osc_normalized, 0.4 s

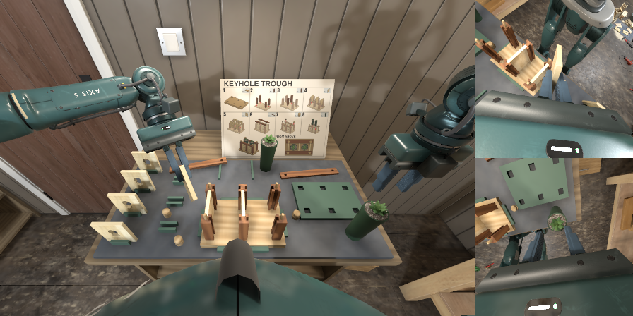R 356 -325 229, 0 0 -100, 0 -100 0, 42. L 387 121 225, -61 -35 -72, -49 87 -1, 8. Base. Head 0 45. Camera 111 0 555, 71 0 -71, 0 -100 0

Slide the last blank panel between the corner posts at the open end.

[0.000, 0.000, 0.000, 0.000, 0.000, 0.000, 0.23, 0.173, -0.202, 0.156, -0.263, 0.296, 0.683, 1.00, 0.000, 0.000, 0.000, 0.000, 0.000]
